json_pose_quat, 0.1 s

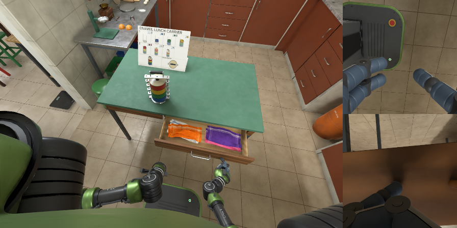R 397 -245 738, 92 -1 -38, 1 100 -1, 0, tips 0 -6 145, 12 -33 60, -12 -33 60. L 202 96 865, 1 0 -100, 100 0 1, 32, tips 0 25 145, 12 -24 147, -12 -24 147. Base. Camera 96 14 1670, 52 11 -85, 21 -98 0
{"right": {"position": [0.397, -0.245, 0.738], "rotation": [0.557, 0.004, 0.831, -0.006], "gripper": 0.000, "thumb": [0.000, -0.006, 0.145], "index": [0.012, -0.033, 0.060], "middle": [-0.012, -0.033, 0.060]}, "left": {"position": [0.202, 0.096, 0.865], "rotation": [0.001, 0.708, 0.706, 0.003], "gripper": 0.032, "thumb": [0.000, 0.025, 0.145], "index": [0.012, -0.024, 0.147], "middle": [-0.012, -0.024, 0.147]}, "base": [0.000, 0.000, 0.000]}

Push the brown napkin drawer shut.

{"right": {"position": [0.405, -0.242, 0.739], "rotation": [0.558, 0.002, 0.830, -0.003], "thumb": [0.000, 0.002, 0.143], "index": [0.012, -0.003, 0.026], "middle": [-0.012, -0.001, 0.025]}, "left": {"gripper": 0.033, "index": [0.012, -0.025, 0.147], "middle": [-0.012, -0.025, 0.147]}}
